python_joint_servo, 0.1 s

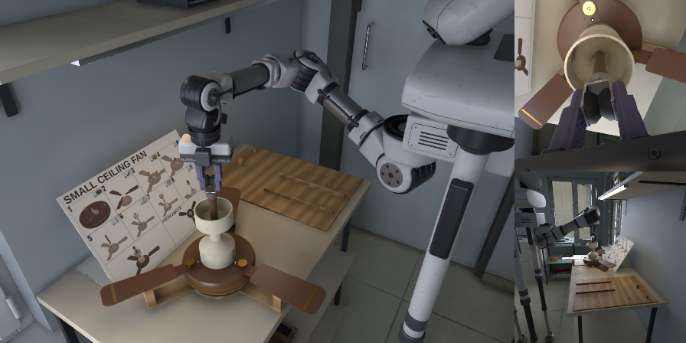R joints 19 115 -78 102 -63 95 149, 606 280 1103, 0 0 -100, -89 -46 0, 26. Torso joints 638. Base. Camera 102 836 1624, 46 -69 -55, -84 -54 -2
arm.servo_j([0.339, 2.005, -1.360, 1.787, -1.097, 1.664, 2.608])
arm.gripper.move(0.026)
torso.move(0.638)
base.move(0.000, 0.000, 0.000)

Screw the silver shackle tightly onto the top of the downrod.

arm.servo_j([0.347, 2.035, -1.375, 1.791, -1.082, 1.644, 2.808])
arm.gripper.move(0.042)
